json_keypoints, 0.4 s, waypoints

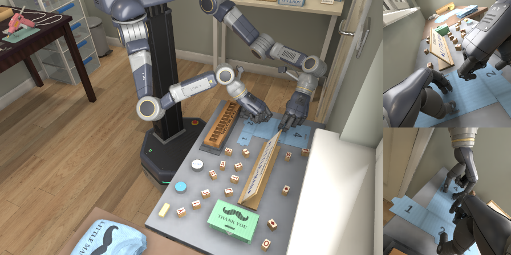R 530 6 16, 5 2 -100, 90 43 5, 30, tips 16 16 107, 16 78 107, 6 43 74, -10 40 66, -21 39 60. L 617 66 18, -18 -18 -97, -50 87 -7, 22, tips 16 -28 124, 24 -65 125, 6 -65 125, -10 -40 66, -22 -39 59. Base. Camera 1027 -681 779, -58 44 -69, 64 76 -6
{"right": {"points": [523.8, 3.7, 135.8, 507.0, -5.2, 14.7, 552.1, 16.5, 17.2], "thumb": [15.9, 15.7, 107.0], "index": [16.0, 78.4, 107.2], "middle": [6.0, 43.5, 74.3], "ring": [-9.7, 40.0, 66.2], "little": [-21.4, 39.2, 59.8]}, "left": {"points": [638.5, 87.5, 134.0, 606.9, 83.9, 16.3, 627.9, 47.3, 19.4], "thumb": [15.9, -27.9, 124.0], "index": [23.8, -65.3, 125.3], "middle": [6.1, -65.1, 125.3], "ring": [-9.6, -39.9, 65.9], "little": [-21.7, -39.1, 59.2]}, "base": [0.0, 0.0, 0.000]}

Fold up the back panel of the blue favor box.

{"right": {"points": [524.6, 3.2, 135.7, 507.7, -5.5, 14.6, 552.9, 16.2, 17.1], "thumb": [15.9, 15.7, 106.9], "index": [16.0, 78.5, 107.2], "middle": [6.5, 43.5, 74.3], "ring": [-10.2, 40.0, 66.2], "little": [-21.2, 38.8, 59.6]}, "left": {"points": [638.0, 100.7, 128.1, 605.9, 96.8, 10.7, 626.5, 60.9, 13.6], "thumb": [13.9, -28.9, 125.0], "index": [23.8, -65.4, 125.3], "middle": [6.1, -65.3, 125.5], "ring": [-9.5, -40.0, 66.6], "little": [-21.4, -39.1, 59.5]}, "base": [0.0, -0.1, 0.000]}
